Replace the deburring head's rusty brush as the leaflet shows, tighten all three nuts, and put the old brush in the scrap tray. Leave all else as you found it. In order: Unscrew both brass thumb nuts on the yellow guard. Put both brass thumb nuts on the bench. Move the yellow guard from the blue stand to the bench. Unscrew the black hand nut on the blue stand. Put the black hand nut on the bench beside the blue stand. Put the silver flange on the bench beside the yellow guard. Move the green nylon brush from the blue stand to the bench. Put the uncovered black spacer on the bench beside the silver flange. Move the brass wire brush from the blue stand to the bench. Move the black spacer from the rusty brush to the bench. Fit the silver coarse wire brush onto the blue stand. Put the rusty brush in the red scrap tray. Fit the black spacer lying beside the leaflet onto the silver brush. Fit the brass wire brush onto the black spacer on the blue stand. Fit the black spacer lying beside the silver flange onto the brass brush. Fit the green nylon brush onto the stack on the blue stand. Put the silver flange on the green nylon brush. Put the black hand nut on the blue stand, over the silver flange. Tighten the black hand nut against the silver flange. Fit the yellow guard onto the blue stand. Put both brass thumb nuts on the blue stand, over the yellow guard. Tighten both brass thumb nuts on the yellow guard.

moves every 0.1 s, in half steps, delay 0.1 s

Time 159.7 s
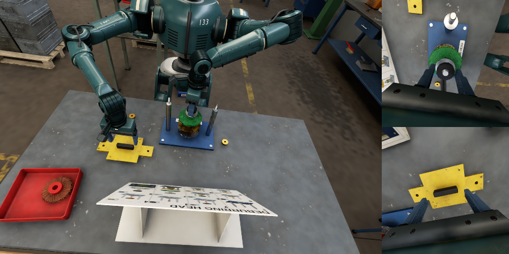C551 R451662353500600500400500506089e409592413 L518637381500600500521500598049e585556403

hold
hold
hold
hold
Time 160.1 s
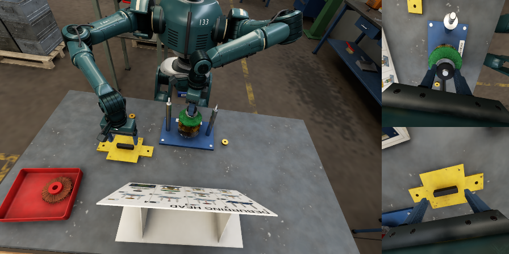C551 R451662353500600500400500506089e409592413 L518637381500600500520500598041e585556403

hold
L500500500499546499500
L500500500499590499500
L500500500500608500500
L500500500500608500500
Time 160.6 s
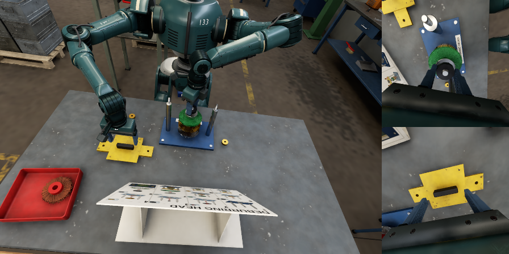C551 R451662353500600500400500506089e409592413 L518637381500600500567500574041e587559402

L500500500500608500500
L499500499500608500500
L499500499500608500500
L499500499499608499500e504514496
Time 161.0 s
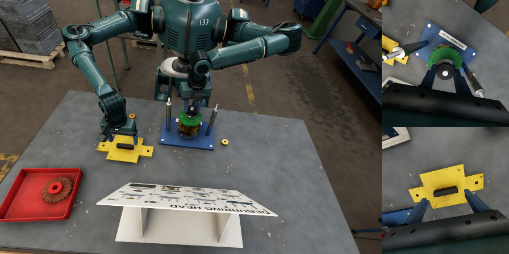C551 R451662353500600500400500506089e409592413 L518637381500600500599500514041e588564401

L499500499499610499500
L499500499499608499500
L499500499499608499500
L499500499499610499500
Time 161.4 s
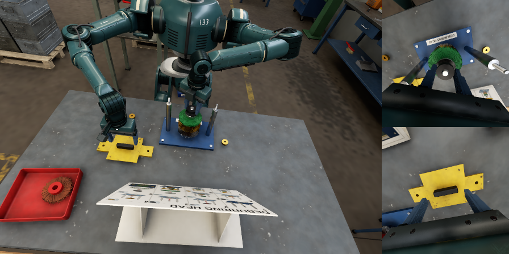C551 R451662353500600500400500506089e409592413 L518637381500600500579500438041e589567400

L499498499499608499500e500510497
L499498499499608499500
L499498499499610499500
L499498499497610500500
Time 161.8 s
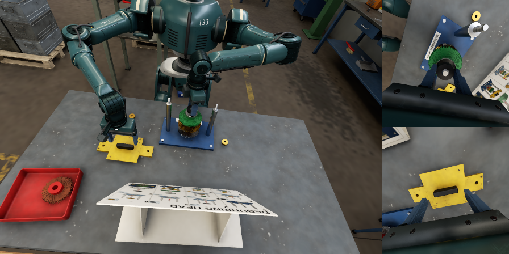C551 R451662353500600500400500506089e409592413 L518637381500600501499501400041e590572399

L499498499499608501500e504510499
L499498499499608501500
L500498500499608501500
L500498500499610501500
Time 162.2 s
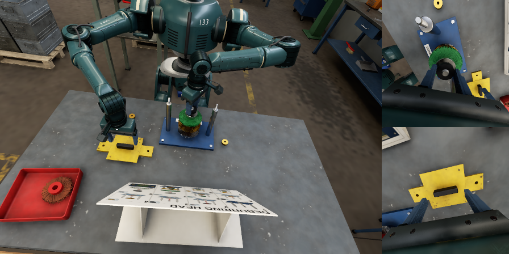C551 R451662353500600500400500506089e409592413 L518637381500600500435500424041e590574398

L500498500499608501500e499506499
L500498500499608501500
L500498500499608501500
L500498500500610500500
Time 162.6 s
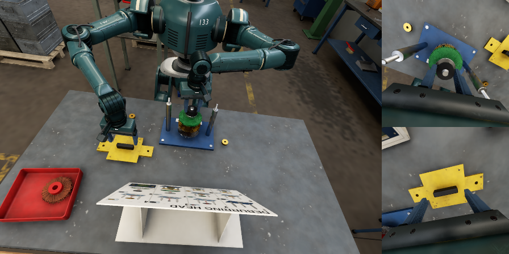C551 R451662353500600500400500506089e409592413 L518637381500600500400500504041e591577398

L500498500500610500500
L500498500500602500510e503504500
L500498500500564500508
hold
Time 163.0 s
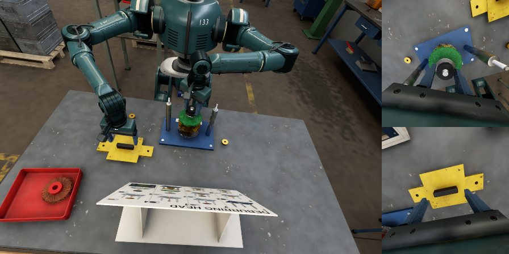C551 R451662353500600500400500506089e409592413 L518637381500600500423500564049e591579397

L500502500500504500500
L500502500500492500500
L500502500500454500500
L500500500500414500500
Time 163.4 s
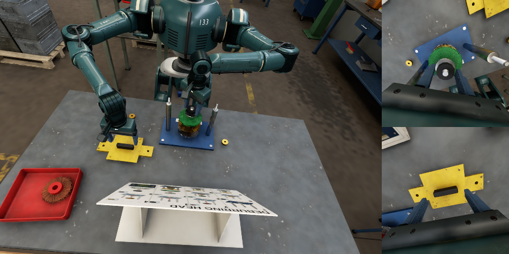C551 R451662353500600500400500506089e409592413 L518637381500600500422500562049e591578397

L500500500500396500500
L500500500500392500500
L500500500501392501500e500486503
L500500500501392501500
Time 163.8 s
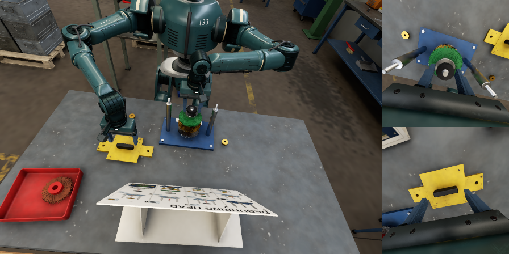C551 R451662353500600500400500506089e409592413 L518637381500600500400500491049e591577397

L500500500500392500500
L499500501500392500500
L500500500500392500500e497484503
L500500500500392500500
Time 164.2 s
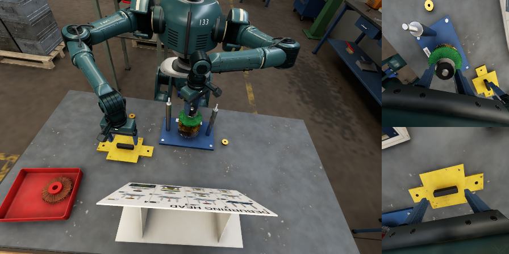C551 R451662353500600500400500506089e409592413 L518637381500600500437500422049e591575398

L500498500499392501500
L501500501499392501500
L500500500500390500500e499482504
L500500500501392501500
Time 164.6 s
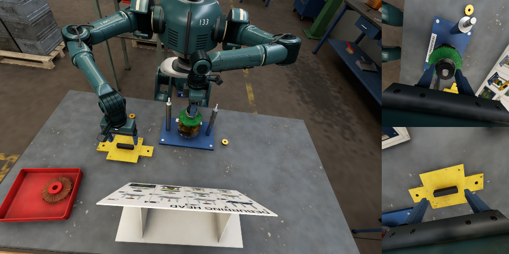C551 R451662353500600500400500506089e409592413 L518637381500600500513500401049e590572399

L500500500500392500500
L500500500500392500500
L500500500500392500500e494480506
L500498500499392501500
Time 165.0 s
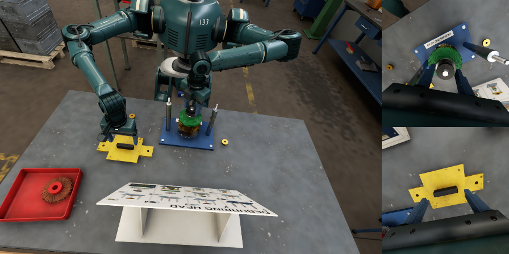C551 R451662353500600500400500506089e409592413 L518637381500600500586500449049e589567400

L500500500499392501500
L500500500501390501500
L500500500501392501500
L500500500500392500500e490474507
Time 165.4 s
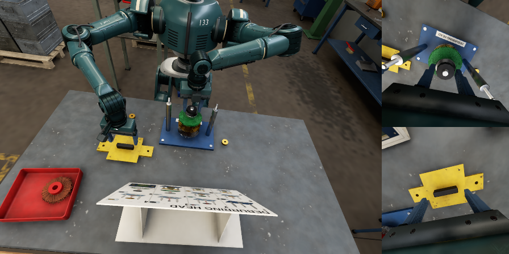C551 R451662353500600500400500506089e409592413 L518637381500600500599500517049e589565400

L500500500500392500500
L500500500500392500500
L500500500500390500500
L500500500501398501500
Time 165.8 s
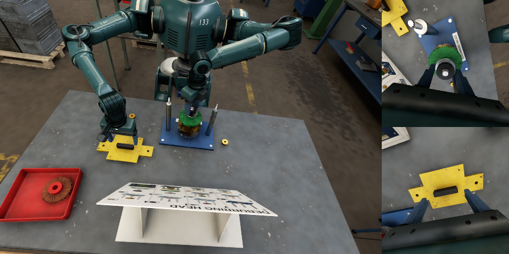C551 R451662353500600500400500506089e409592413 L518637381500600500556500583049e587560402

L500500500501436501500
L500498500500476500500
hold
L500500500500502500480
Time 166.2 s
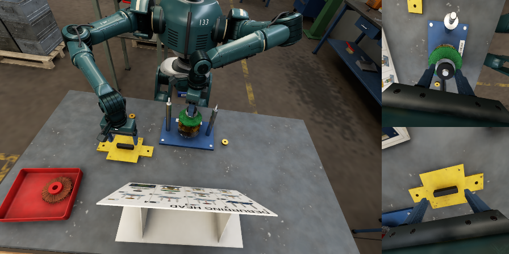C551 R451662353500600500400500506089e409592413 L518637381500600500520500598049e586557403

hold
hold
hold
hold
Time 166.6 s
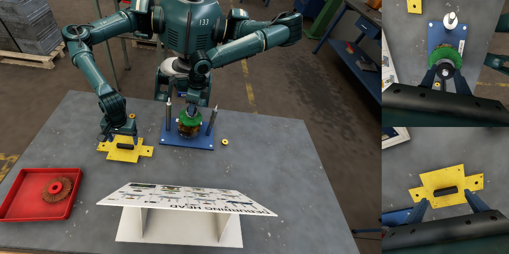C551 R451662353500600500400500506089e409592413 L518637381500600500521500598041e586557403

hold
L500500500500544500500
L500500500500590500500
L500500500499606499500e507518493
L500500500499608499500
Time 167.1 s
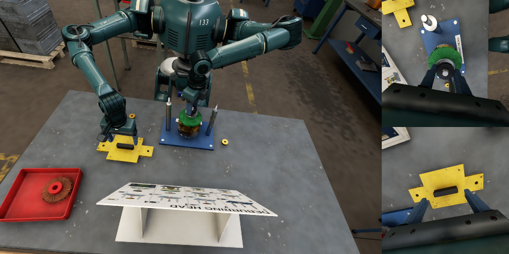C551 R451662353500600500400500506089e409592413 L518637381500600500567500575041e587560402

L500500500500608500500
L499500499500608500500
L499500499500608500500e504516496
L499500499500610500500
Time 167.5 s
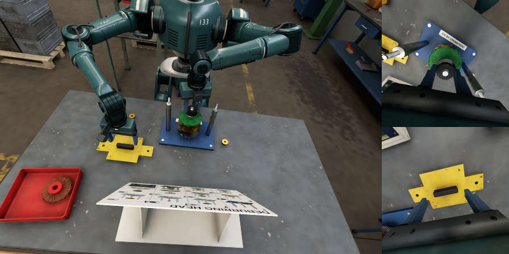C551 R451662353500600500400500506089e409592413 L518637381500600500600500504041e589565400

L499500499499608499500
L499500499499608499500
L499500499499610499500
L499500499499610499500e503512497
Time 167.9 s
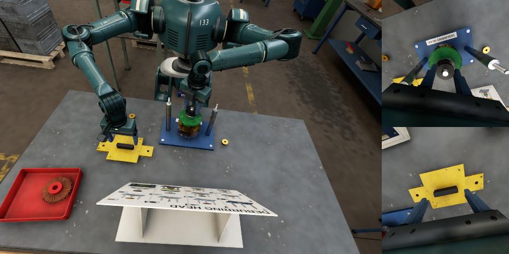C551 R451662353500600500400500506089e409592413 L518637381500600500572500430041e590569399

L499500499499608499500
L499500499499608499500
L499500499499610499500
L499500499497608500500e504508499
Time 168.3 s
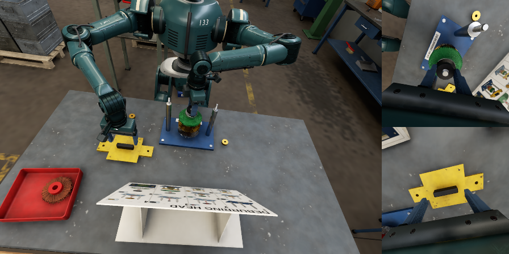C551 R451662353500600500400500506089e409592413 L518637381500600501499501400041e590572398

L499500499497608500500
L499500499497608500500
L500500500499608501500
L500500500499610501500
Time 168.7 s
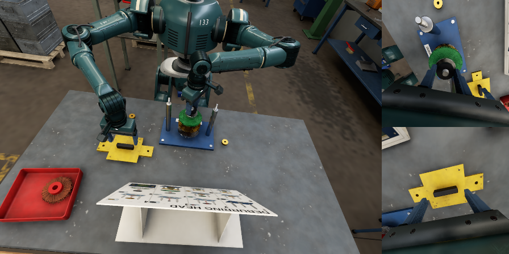C551 R451662353500600500400500506089e409592413 L518637381500600500428500431041e591575398

L500500500499610501500e499506499
L500500500499608501500
L500500500499608501500
L500500500500608500500
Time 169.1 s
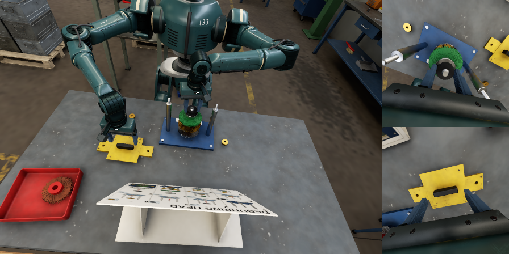C551 R451662353500600500400500506089e409592413 L518637381500600500400500504041e591577398

L500500500500610500500
L500500500500602500510
L500500500500564500508
L500500500499522501500
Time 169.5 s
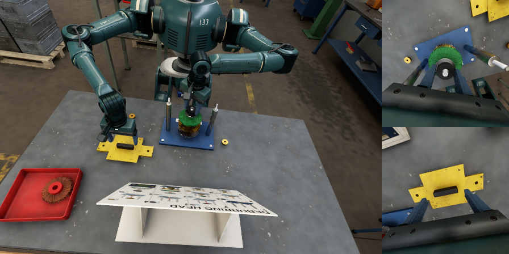C551 R451662353500600500400500506089e409592413 L518637381500600500425500566049e591580397

L500500500500504500500
L500500500500494500500e499490501
L500500500500454500500
L500500500500414500500
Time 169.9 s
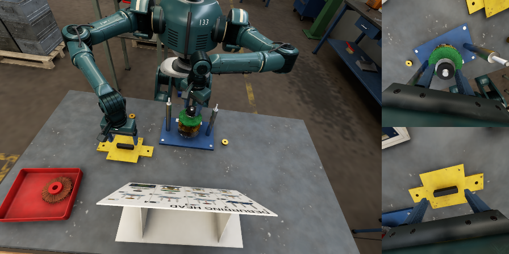C551 R451662353500600500400500506089e409592413 L518637381500600500422500563049e591579397

L500500500500396500500
L500500500500392500500
L500500500501390501500e500486503
L500500500501392501500
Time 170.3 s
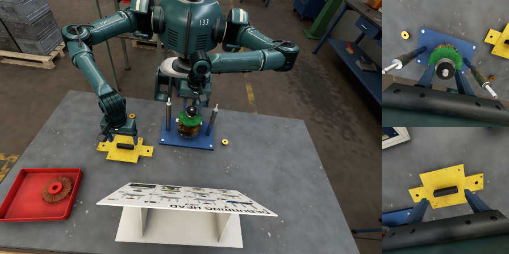C551 R451662353500600500400500506089e409592413 L518637381500600500400500491049e591577398

L500500500500392500500
L500500500500392500500
L500500500500392500500
L500500500499392501500e497484503
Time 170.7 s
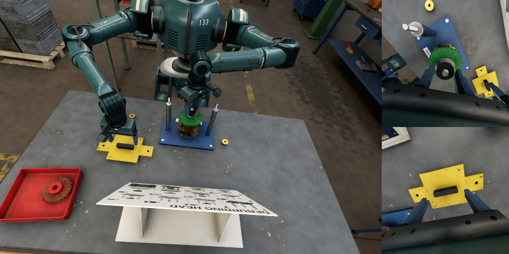C551 R451662353500600500400500506089e409592413 L518637381500600500437500422049e591575398

L500500500499390501500
L500500500500392500500
L500500500501392501500
L500500500501392501500e496482504
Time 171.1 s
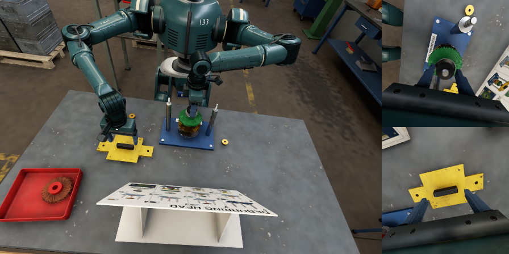C551 R451662353500600500400500506089e409592413 L518637381500600500523500403049e590572399

L500500500500392500500
L500498500500392500500
L500500500500392500500
L500500500499392501500
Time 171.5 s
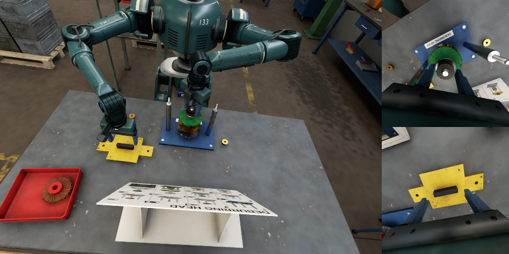C551 R451662353500600500400500506089e409592413 L518637381500600500586500449049e589568399

L500500500499392501500e494480506
L500500500500392500500
L500500500501392501500
L500500500501392501500
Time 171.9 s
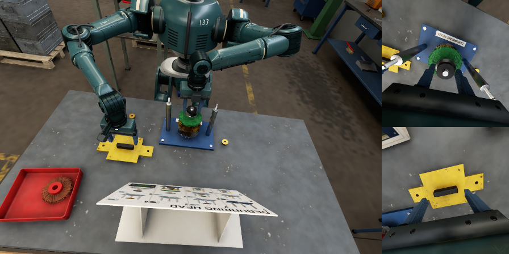C551 R451662353500600500400500506089e409592413 L518637381500600500599500517049e589565400

L500500500500390500500e490476507
L499500501500392500500
L499500501500392500500
L500500500500398500500
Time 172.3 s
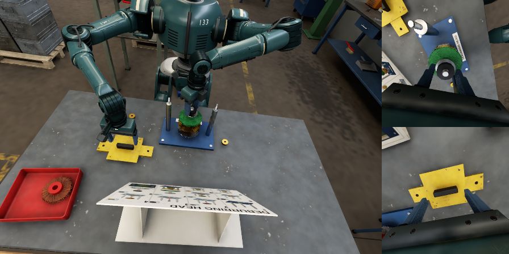C551 R451662353500600500400500506089e409592413 L518637381500600500556500583049e587561402

L500498500500436500500
hold
L500500500
L501502499500500500480
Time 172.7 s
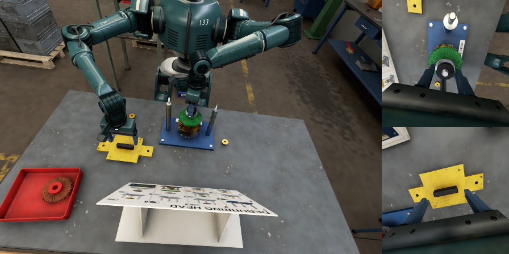C551 R451662353500600500400500506089e409592413 L518637381500600500521500598049e586558403

hold
L500500500
hold
hold
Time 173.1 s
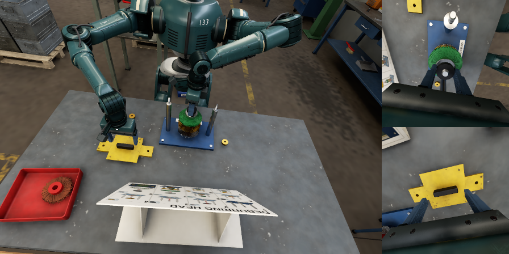C551 R451662353500600500400500506089e409592413 L518637381500600500521500598041e586558402

hold
L500500500500546500500
L500500500500590500500
L500500500500608500500e509518494
L500500500500608500500
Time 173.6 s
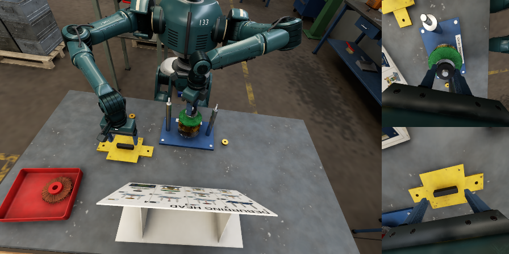C551 R451662353500600500400500506089e409592413 L518637381500600500559500581041e587560402

L499500499500608500500
L500500500500608500500
L500500500500608500500
L500500500499610499500
